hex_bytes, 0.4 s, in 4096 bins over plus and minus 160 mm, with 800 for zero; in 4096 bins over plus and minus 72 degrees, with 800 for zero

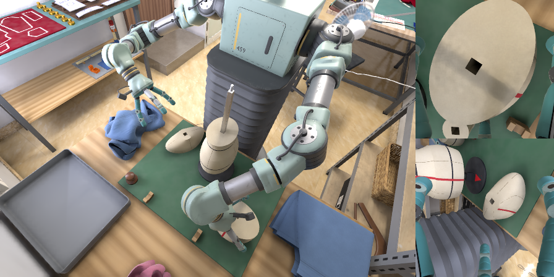R -145 586 529, 60 64 -48, -32 74 59, 142, tips 0 -81 146, 71 41 146, -71 41 147. L 121 702 172, 46 89 7, 32 -9 -94, 142, tips 0 90 142, 77 -44 143, -77 -44 143. Base. Camera 767, 5 82 58, 100 -6 0

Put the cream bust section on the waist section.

8008008008008008000008008008008008008008008008007FE8008078008008000008007D08167C882581B849830820800800800
